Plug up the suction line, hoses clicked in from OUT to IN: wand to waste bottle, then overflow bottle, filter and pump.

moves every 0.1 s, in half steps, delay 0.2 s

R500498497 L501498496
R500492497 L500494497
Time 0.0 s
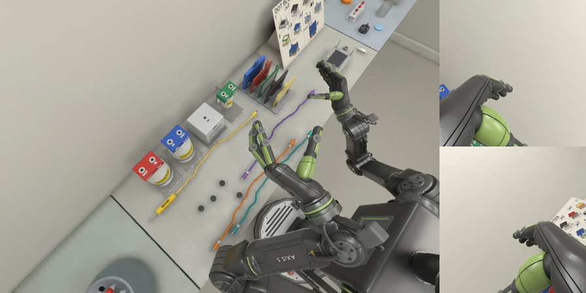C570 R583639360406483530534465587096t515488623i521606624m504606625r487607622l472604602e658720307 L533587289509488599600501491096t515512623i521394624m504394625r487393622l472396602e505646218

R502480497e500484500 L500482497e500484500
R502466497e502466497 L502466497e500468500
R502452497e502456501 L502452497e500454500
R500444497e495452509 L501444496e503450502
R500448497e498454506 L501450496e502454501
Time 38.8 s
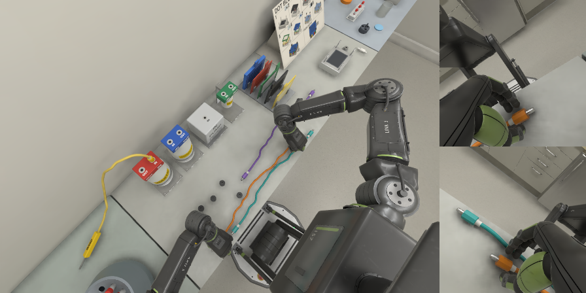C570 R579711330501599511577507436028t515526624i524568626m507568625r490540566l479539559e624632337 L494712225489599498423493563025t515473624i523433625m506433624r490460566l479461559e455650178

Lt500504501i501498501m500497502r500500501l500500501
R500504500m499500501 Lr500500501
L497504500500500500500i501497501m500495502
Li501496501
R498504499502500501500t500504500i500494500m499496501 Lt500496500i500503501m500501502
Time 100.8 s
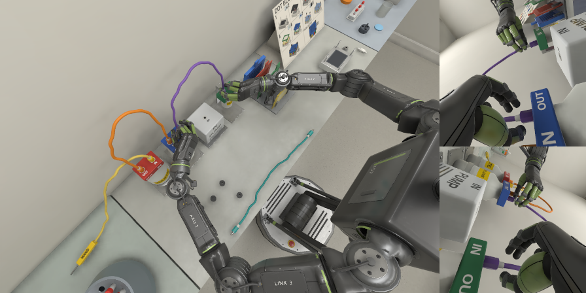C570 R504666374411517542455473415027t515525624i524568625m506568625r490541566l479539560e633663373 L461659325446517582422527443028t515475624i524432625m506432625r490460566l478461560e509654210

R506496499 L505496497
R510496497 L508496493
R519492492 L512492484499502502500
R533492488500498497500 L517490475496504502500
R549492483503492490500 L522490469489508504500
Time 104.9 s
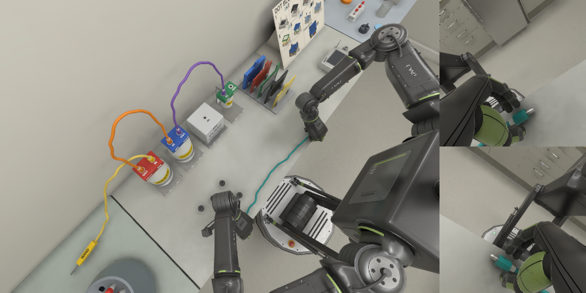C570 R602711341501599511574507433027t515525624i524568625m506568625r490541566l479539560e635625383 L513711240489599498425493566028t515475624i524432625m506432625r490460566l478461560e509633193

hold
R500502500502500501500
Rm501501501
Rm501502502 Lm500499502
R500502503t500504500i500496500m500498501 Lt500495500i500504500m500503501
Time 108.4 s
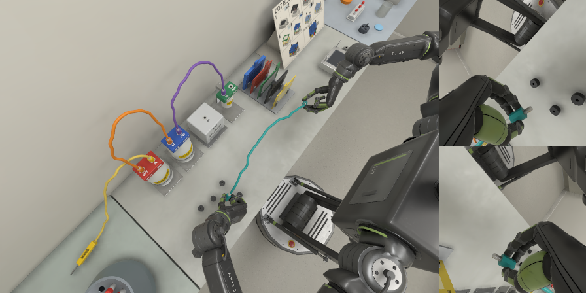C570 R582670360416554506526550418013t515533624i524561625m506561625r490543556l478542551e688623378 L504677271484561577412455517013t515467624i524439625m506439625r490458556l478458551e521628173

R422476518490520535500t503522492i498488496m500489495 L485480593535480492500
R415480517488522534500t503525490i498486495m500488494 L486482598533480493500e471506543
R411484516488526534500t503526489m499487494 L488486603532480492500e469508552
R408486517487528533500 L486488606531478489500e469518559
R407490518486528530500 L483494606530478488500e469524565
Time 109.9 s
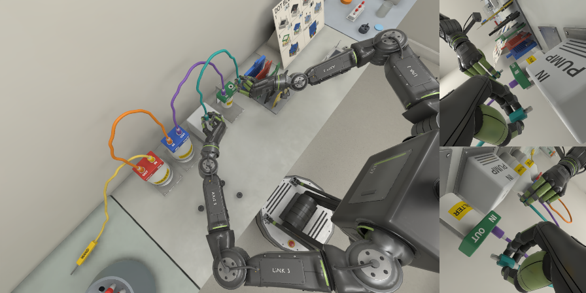C570 R515664383425506566434506425011t516534624i525561626m506560625r490543556l478542551e637630383 L484673347446510583416496446013t515467624i524439625m506439625r490457556l478458551e508655221

R489498501493508502500t502525491i497485495m500488495 L499500512
Rt501520493i497488496m500491496
R502500497500500500500m500490496
Ri497488496
hold
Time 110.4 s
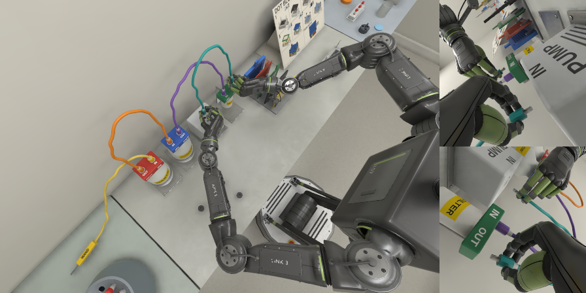C570 R512664384431508572428500430012t516533624i524560626m506560625r490543556l478542551e632631382 L483673350444508582417500444013t515467624i524439625m506439625r490457556l478458551e510658225

hold
hold
R501496496
hold
hold
hold
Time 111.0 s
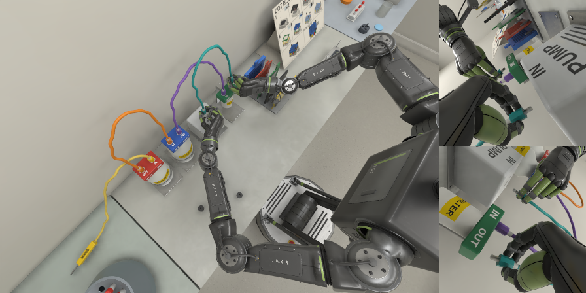C570 R512664384431508571428500430012t516533624i525560626m507560625r490543556l478542551e632631382 L483673351444508582417500444013t515467624i524439625m506439625r490457556l478458551e510658225

hold
hold
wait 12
R501500498490500510500 L500502497501500496500
R501504498481500518500 L499506494503500492500
R503510500482500516500t502523492i497487495m499489495 L501510496504500495500
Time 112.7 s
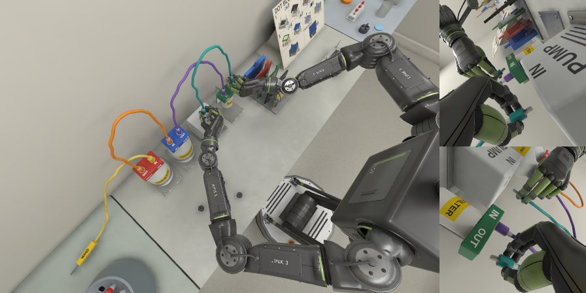C570 R511664384430508571428499430012t516533624i525560626m507560625r490543556l478542551e632633382 L483673350444508582417500444013t515467624i524439625m506439625r490457556l478458551e510659225

R502508501487500513500t502521493i497488496m499490496e504536495 L501512498502500497500
R503510500e498520496 L501510498
R502512497 L501508498
R502512497 L502510497
R501514498 L504512498i498512496m499513494
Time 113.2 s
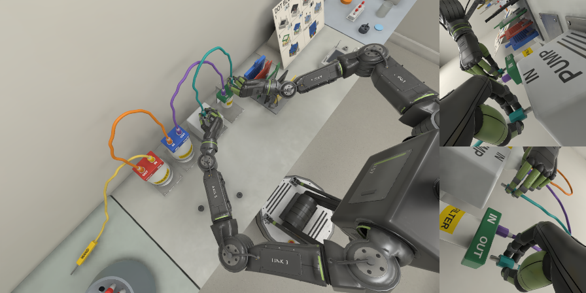C570 R512668384429509570429482431012t515533625i524560626m506559625r490543556l478542551e634642381 L482676350444509582418505444013t515467624i524439625m506439625r490457556l478458551e512662226

R501514498 L503514500
R501512498 L501514498
R501516498t502523491i498487495m499489495 L501514498
R501518498t503526490i498485495m499488494 L503514500
R501512498t503529488i497484494m499487493 L503518500
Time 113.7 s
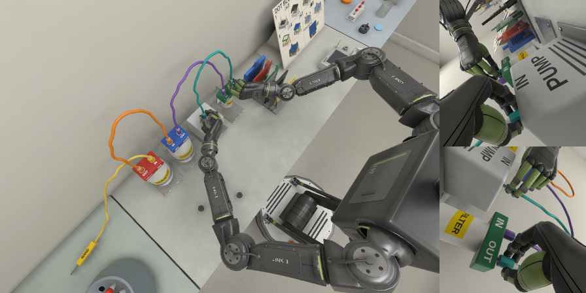C570 R511671384429509570429482431012t515533625i524560626m506559626r490543556l478542551e633645380 L482680350444509583418505444013t514467624i523438625m505439625r490457556l478458551e513665226

R501510498498500499500t504530488i497484494m500486493 L500522500
L498520499t505474490
hold
hold
Lt507475490
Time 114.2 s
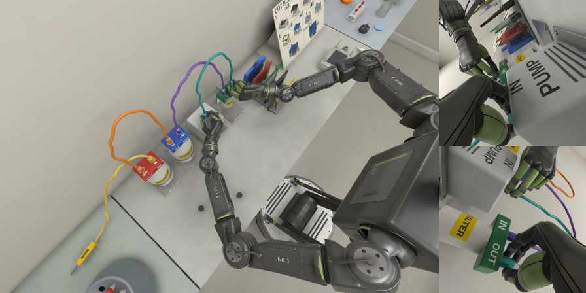C570 R511672384429508570430482431011t514533625i524560626m506559625r490543556l478542551e633646380 L483682350444508583417505444013t511467624i523439625m505438625r490457556l478458551e514667227

hold
hold
hold
hold
R503502500t504528489i497485494m499487494 L498502496t504485495i499507498m500508497
R503494500t503516494i498493497m500494497r500500503l501499503 L497496498498498499500t500499500i500501500m500501500
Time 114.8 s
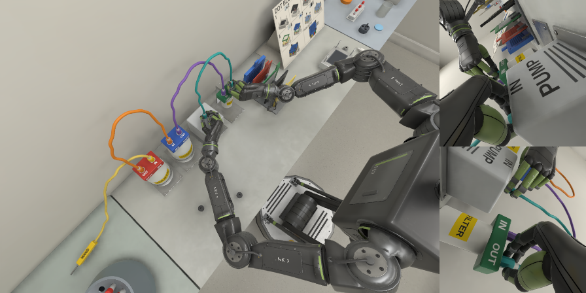C570 R511672384429508570430481432011t514533625i525559626m506559625r490543556l478542551e633646380 L483682350444508583417505444013t512467624i523439625m505438625r490457556l478458551e514667227

R502490501498500499500t501500499i499503499m500503499r500498508l501497505 L498490499499498494500t499502500i500498500m500498500
R502486501494500501500t501494500i499507500m500507500r500498506l501498507 L500484500502498491500t499504500i500496500m500496500
R501480498490502500500t500493500i499506499m500507500r500499503 L500476500504498485500m500496500
R500476497487502500500t500493500i499505500r500500502l500500504 L503474500506498477500m500498500
R501480498487502500500t500498500i500502500r500500502l500500502 L504476501507496475500t501502500r500501502l500501501
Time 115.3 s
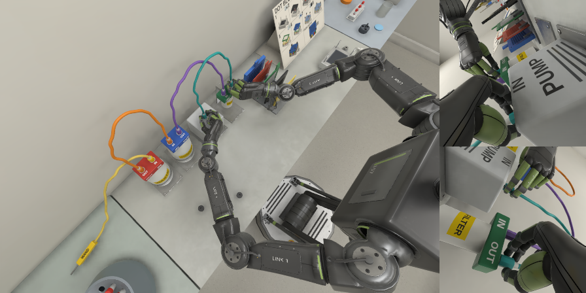C570 R511670384430511570429480432019t515530624i524564626m506564625r490541562l479539557e634644381 L482680350444511582419510443020t512470624i523436625m505435625r490457556l478458551e513665226

R501482498489502501500m500499500r500500502 L503480502506496477500t502502500m501500500r500502506l501502505
R501488498492500501500i500499500m500499500r500500502 L502488501504498485500t502502500i500499500r500502504l500502504
Ri500499500 Lt502501500r500503504l501502506
Rr500499501 Lr500502504
Ll501500504
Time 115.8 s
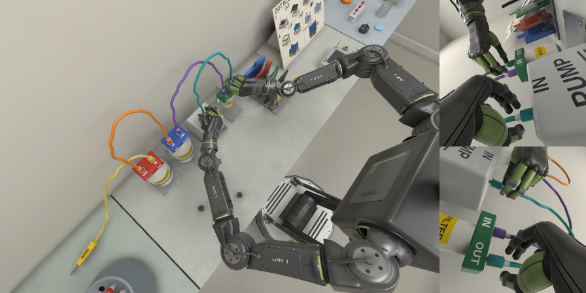C570 R511667384430518569429473435025t515527624i524567625m506566625r490541565l478539559e634642381 L482676351444518581423527442024t514473624i523434625m506434625r490459560l478460555e513665226

Ll500500502
Lr500499502
R503498500
R502498501
hold
Lr500500501
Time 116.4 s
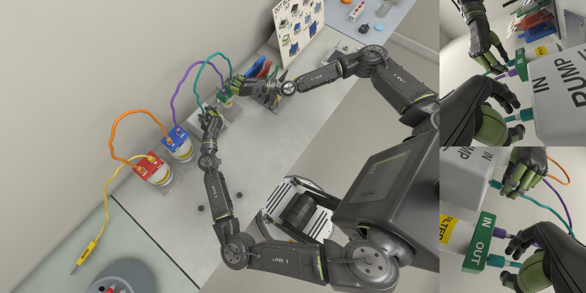C570 R511667384430518569429473435025t515527624i524567625m506566625r490540566l479539559e634642381 L482676351444517581423527442025t515473624i523434625m506434625r490460565l478461559e513665226

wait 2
R502496497t500505500i500495500m500495500 L503496500t500496500i500504500m500505500
hold
R503496500t500505500i500495500m500495500 Lt500496500i500504500m500505500
Rt500504500i500494500m500495500 Lt500496500i500505500m500505500
Rt500504500i500495500m500495500 Lm500505500
Rt500504500i500494500m500495500 Lt500496500i500505500m500505500
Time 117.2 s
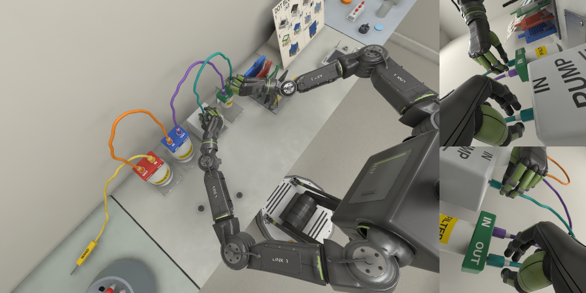C570 R511667384430518569429473435014t515532624i524561626m506561625r490540566l479539559e634642381 L482676351444517581423527442016t515469624i523438625m506439625r490460566l478461559e513665226

Rt500499500i500494500m500495500 Lt500496500i500505500m500505500
Ri500494500m500494500 Lt500501500i500505500m500505500
Rt500500499i500497499m500493499 Li500505500m500506500
R500502500i500500499m500493499 Li500506500m500507499
R502506501t500503499i499498499m500498499 L501500498i500501500m500507499
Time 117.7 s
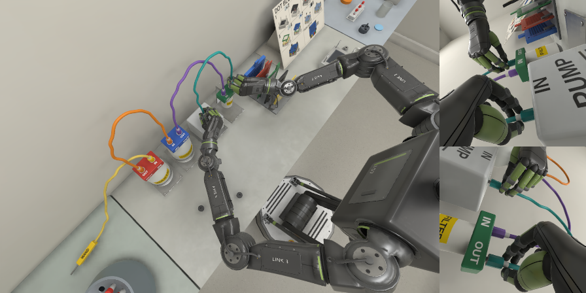C570 R511667384430518569429473435009t515531625i524554626m506556626r490540566l479539559e634642381 L482676351445517581423527442009t515468625i524445626m506444626r490460566l478461559e513665226

R502512501t501518495i498491497m499492496r500501499l500500499e494504498 Lt501490498i499504498m500505497
R502518501t503531488i496484494m498486492r500500497l500500497 Lt502474492i497512495m499512493r500500498l501499498
R503522500t505540480i495479490m498480488l501500497 Lt504461483i496517491m498518489r500500497
R503526500r500500497 Lt505458480i495519490m497521488l501499497
R503528502r500500497l501501498 Li495520490r500500497
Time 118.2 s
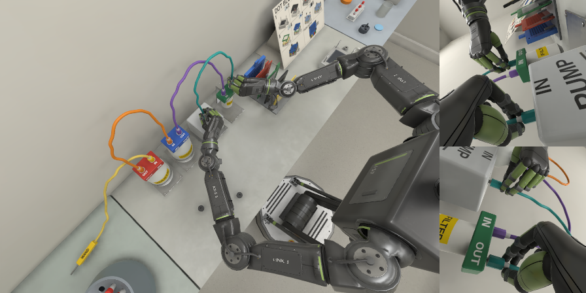C570 R511667384430516569429473435005t514533624i524552626m503554626r490540564l478539558e633643381 L483676351444517581423527442005t515469625i523449626m508448626r490460565l479461558e513665227

R503528502i496479490l501501498 Lt505460480r500500497l500500498
Rr500500497l500500498 Lt505459479m498521487r500500497l500500498
Rt505539481i495478490m499479488l500500498 Li494521490m498522487r500500497l500500498
R502528501r500501497l500500498 Lr500500497l500499498
Ll500499498
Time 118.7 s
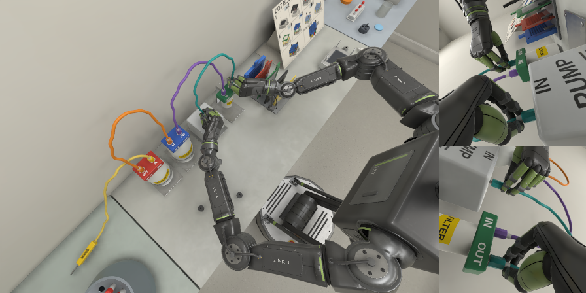C570 R511667384430516570429472435005t515534624i523552626m506555626r490540560l479540554e633644380 L483676350444517581423527442004t515467625i523449626m506448626r490460561l479460555e513665227

Rt506540480i493478489m499478487r500501498l500501498 L499502502
Lt505458479r500499498l500499498
hold
R503532500r499501499l500501499
R502536497 Lr500499499
R502534497498500496500
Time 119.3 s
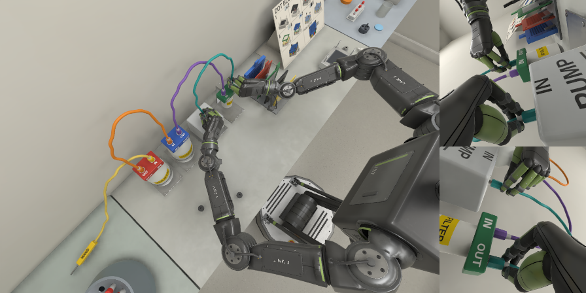C570 R511667384430515570429472435005t515534624i525552626m506555626r490541557l478541552e633644380 L483676350444517581423527442004t515467625i524449626m507448626r490459557l478458551e513665227

R501534498r500502499
Lr499498499
R503534500
hold
hold
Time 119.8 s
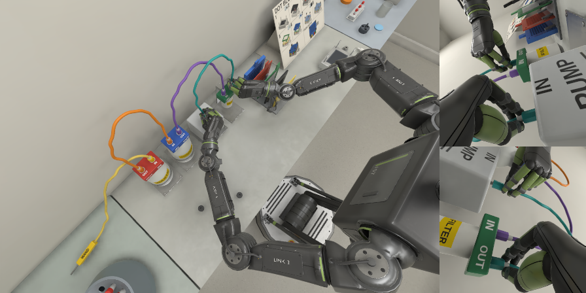C570 R511668383430515570429472435005t515533624i525551626m506555626r490543556l478542551e633645380 L483676350444517581423527442004t515467625i524449626m507448626r490457556l478458551e513665227

R503526500 L499508502
R503520500 L499514502
R502514501 L497520500
R502508501 L498524499
R501502498 L498530499
R501496498 L498534499
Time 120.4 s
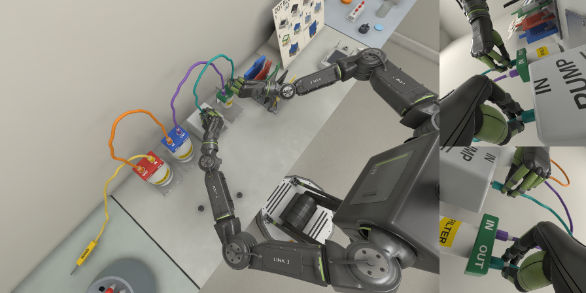C570 R511668383430516570429472435005t515533624i525551626m506555626r490543556l478542551e633644380 L483676351445516582423527442004t515467625i524449626m506448626r490457556l478458551e514666227

R500496500
L498532496
hold
Ri492479490
L498532496
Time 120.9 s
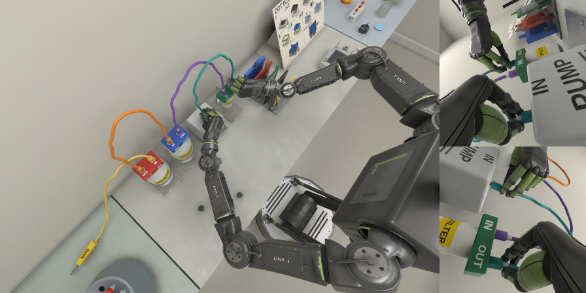C570 R511668383430518569429473435005t515533624i525551626m506555626r490543556l478542551e633643381 L483676351445515582423528443004t515467625i524449626m506448627r490457556l478458551e514667227

L500534497
Rt505541479m498477487 L501536496
L501536496
L500538497
Rt505542479
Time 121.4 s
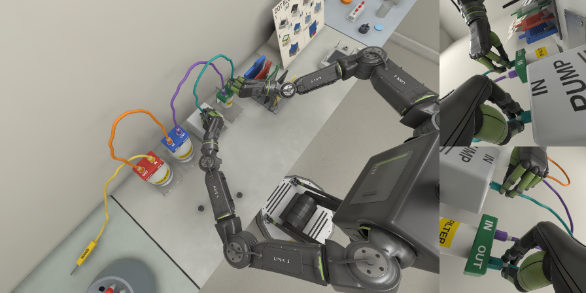C570 R511668383430518569429473435004t515533625i525550626m506554627r490543556l478542551e633643381 L483677351445515582423528443004t515467625i524449626m506448627r490457556l478458551e515667227

Ri492479490
hold
hold
L500520497
L500512497
L500502500
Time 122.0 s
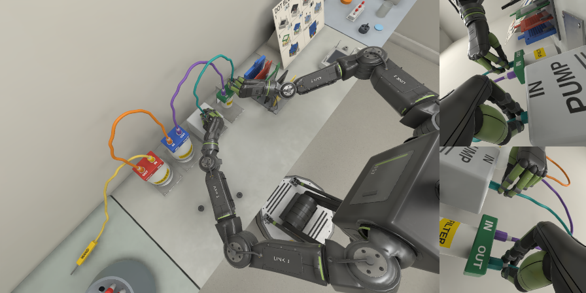C570 R511668383430518569429473435004t515532625i525550626m506554627r490543556l478542551e633643381 L483677351445515582423527443004t515467625i524449626m506448627r490457556l478458551e515667227

R502496501 L500494500
R502492501 L501490498
R502488501 L501486498
hold
hold
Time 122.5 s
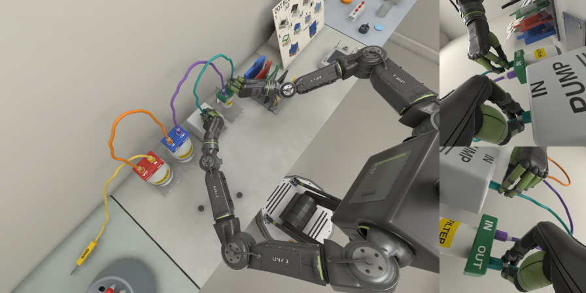C570 R511668383430518569429473435004t515532625i525550626m506554627r490543556l478542551e634643381 L483677351444518581423527442004t515467625i525450626m507448627r490457556l478458551e513665226

hold
L504496498500500500500
hold
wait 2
Rt505540481i493482491m498479488 L502494497t505460480i493518491m497521487
Rt502523491i497496497m500493494r500498503l500499501 L502490497t502477491i498504497m499506494r500501503l500500501
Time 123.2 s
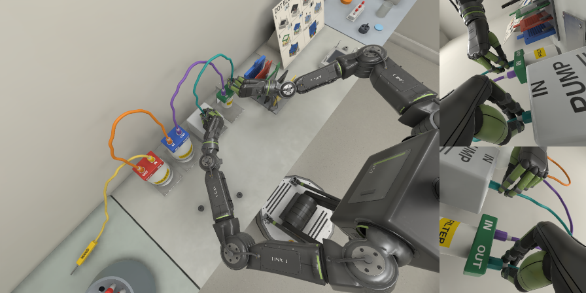C570 R511668383430518569429473435004t515532625i525550625m506554627r490543556l478542551e634642381 L483677351444518581424527441004t515468625i525450626m507448627r490457556l478458551e513665226

Rt500497498i500514500m500513498r500497508l501498506 L503488500t500503498i500486500m500486498r500501504l500501504
Rt500485500i500522500m499522499r500498506l501498505 L503488500t500516500i499476500m499476499r500502508l501503508
Rt499481500i501524500m499522499 Lt499519500i499475499m499477499r500501505
R505502494t499485501i499517500m499514500r500500502l500500502 L504504495500500500500m499486500r500500502
Rt500495500i499507500m500504500r500500502 Lt500505500i499494500m500496500r500500502
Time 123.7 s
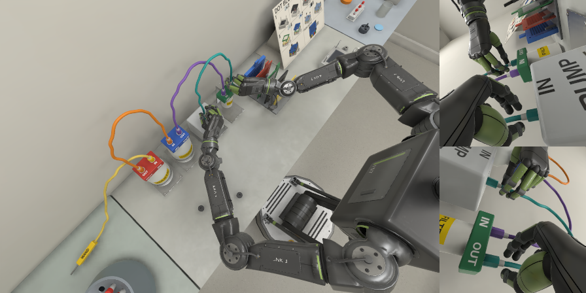C570 R511666384430517570429473435035t515521624i525570626m506573625r490541562l479540556e634642381 L483675351444518581423527442036t515479624i524429626m506426625r490459563l479461558e513664226

Rr500500502l500500502 Lm500501500
Rr500500502l500500502 Lt500499500r500501503
L503498500i500501500m500501500
hold
Rm501500500r500500501l501499501
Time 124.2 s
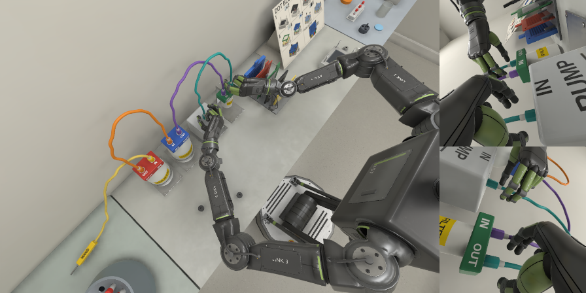C570 R511666383430517569429473435046t515516624i524577626m506577625r490541565l478540559e634642381 L483676351444518581423527442046t515484624i524423626m506423625r490460566l479461559e513665226

hold
R502500497 L502496497
R502498497
R505496497 L504496495
R508494493 L506496492
R514490486 L511494483
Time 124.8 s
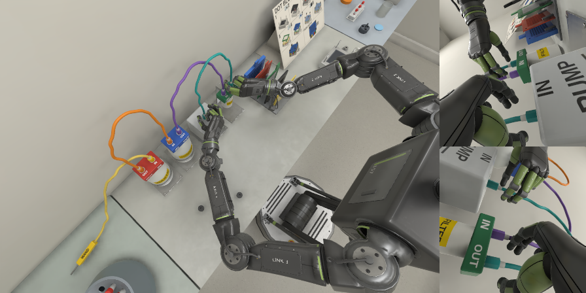C570 R511667383430518569429473435045t515516624i524577626m507577625r490541566l479539560e634642381 L483675351444518581423527442046t515484624i524423625m506423625r490460566l479461559e513665226

R523486480500500497500 L517488475498502499500
R535484474498496493500 L523482465493502499500
R546484470497494488500 L531476458487502500500
R556484471496490479500 L537470450481504498500
R561484474493488474500 L539470447475506496500
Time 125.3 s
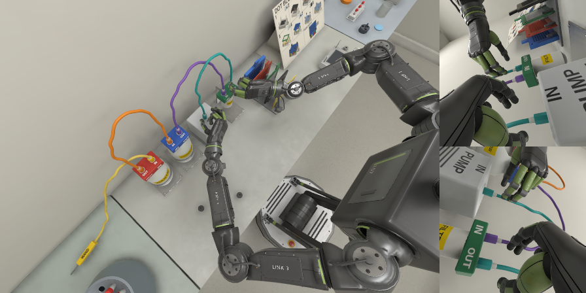C570 R519664377430522567429476434046t515516624i524577626m507577625r490541566l479539560e640636383 L488672343445522581423524441046t515484624i524423625m506423625r490460566l479461559e510658217

R559486477491486473500e539416505 L537472450471506495500e483430479
R556490481492486471500 L533472455471506495500e487400474
R553490481492488471500 L535472446464506494500
R553488481492488471500 L533466442464504494500
R555488479492486471500 L534472448467506494500e513346503
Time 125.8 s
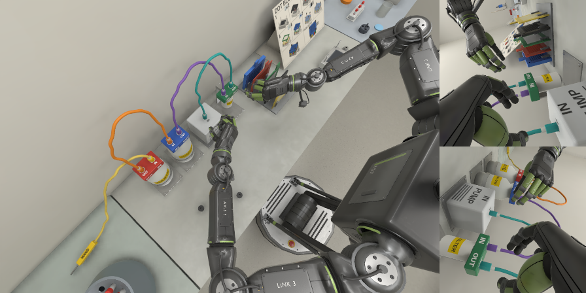C570 R534662371430544556433489426046t515516624i524577626m507577625r490541566l479539560e650614384 L498666330451543576420512442046t515484624i524423625m506423625r490460566l479461559e505630207

R552488482494486472500 L532474456471506495500
R547490486494490475500 L527472455471504495500
R534492489496494482500 L519478466480502497500
R521494493497496488500 L512490481487502497500
R508496496 L506496492
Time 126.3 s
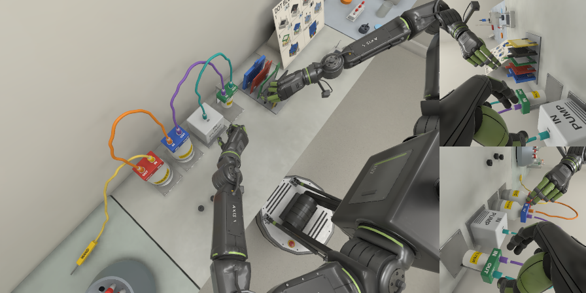C570 R547661365437562546441499420046t515516624i524577626m507577625r490541566l479539560e654592377 L506661318456562565418501443046t515484624i524423625m506423625r490460566l479461559e510600206

hold
hold
hold
hold
hold
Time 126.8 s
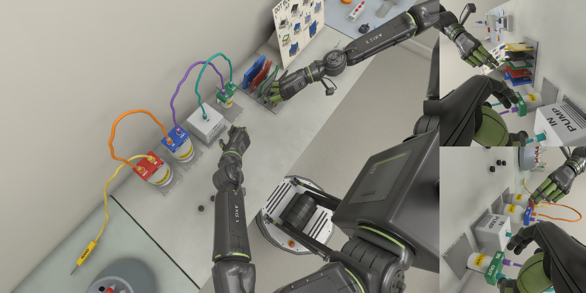C570 R548661365438564545441500419046t515516624i524577626m507577625r490541566l479539560e654589376 L507661318457565563417500444046t515484624i524423625m506423625r490460566l479461559e511598206

hold
hold
hold
hold
hold
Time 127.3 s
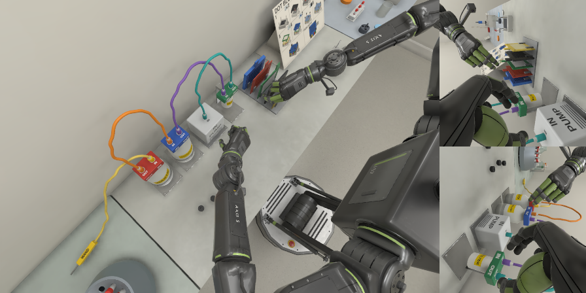C570 R548661365438564545441500419046t515516624i524577626m507577625r490541566l479539560e654589376 L507661318457564563417500444046t515484624i524423625m506423625r490460566l479461559e511598206

hold
hold
hold
hold
hold
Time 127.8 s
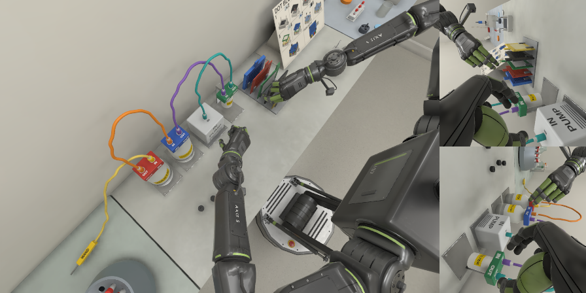C570 R548661365438564545441500419046t515516624i524577626m507577625r490541566l479539560e654589376 L507661318457564563417500444046t515484624i524423625m506423625r490460566l479461559e511598206

done
